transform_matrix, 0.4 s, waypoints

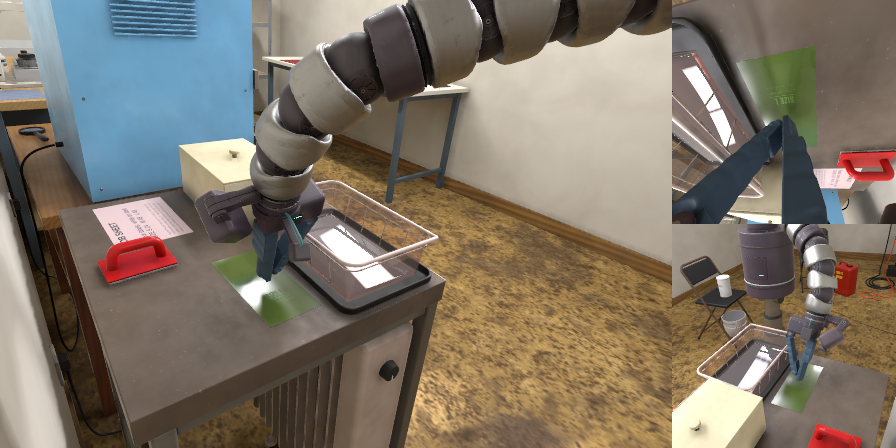R 644 436 31, 38 -14 -91, 5 99 -13, 0. Camera 116 747 439, 67 -59 -46, -63 -78 8
matrix: -0.923 0.050 0.383 0.644 -0.005 0.990 -0.140 0.436 -0.386 -0.131 -0.913 0.031; gripper: 0.000

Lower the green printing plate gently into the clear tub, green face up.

matrix: -0.923 0.049 0.383 0.644 -0.005 0.990 -0.140 0.435 -0.386 -0.131 -0.913 0.021
